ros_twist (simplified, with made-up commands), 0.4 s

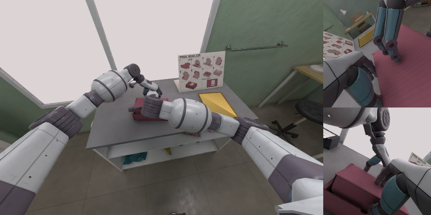R 680 -18 110, 26 -3 -97, 95 -16 26, 61, tips 21 15 153, 30 95 155, 6 99 154. L 809 -24 54, -1 0 -100, 5 100 0, 56, tips 22 -20 154, 30 -97 155, 6 -97 155. Base. Head -8 49. Camera 204 -10 634, 65 -9 -75, -14 -99 0

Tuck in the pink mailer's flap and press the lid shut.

right_twist: {linear: {x: -0.022, y: -0.010, z: -0.012}, angular: {x: 0.06, y: 0.34, z: 0.02}}
right_gripper: {position: 0.048}
right_thumb: {thumb_x: 0.001, thumb_y: 0.006, thumb_z: -0.002}
right_index: {index_x: 0.000, index_y: -0.003, index_z: -0.002}
right_middle: {middle_x: 0.001, middle_y: -0.003, middle_z: -0.001}
left_twist: {linear: {x: 0.000, y: 0.000, z: 0.000}, angular: {x: 0.00, y: 0.00, z: 0.00}}
left_gripper: {position: 0.057}
left_thumb: {thumb_x: -0.002, thumb_y: 0.002, thumb_z: -0.003}
left_index: {index_x: 0.000, index_y: 0.000, index_z: 0.000}
left_middle: {middle_x: 0.000, middle_y: 0.000, middle_z: 0.000}
cmd_vel: {linear: {x: 0.000, y: 0.000}, angular: {z: 0.000}}
head: {pan: 0.00, tilt: 0.00}
